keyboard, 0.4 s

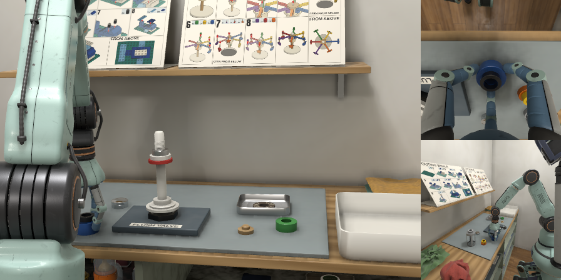R -295 415 1151, 0 100 -1, -76 0 66, 50, tips 0 -32 147, 29 16 147, -29 17 146. Base. Camera 450, -1 20 98, 100 3 0

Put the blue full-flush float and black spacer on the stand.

> r19 x18 thumb 0 17 -8 index -20 -12 -13 middle 20 -11 -13
